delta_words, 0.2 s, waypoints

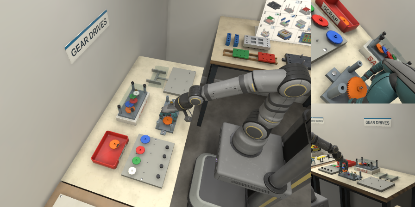R 50 748 550, 0 100 0, -95 0 31, 25, tips 13 13 104, 13 65 105, 5 38 53. Base. Camera 791, -1 75 66, 100 1 0

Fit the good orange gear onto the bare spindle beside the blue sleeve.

R down 8 away 1 close 15t501517497i502483497m500500500 B500500500
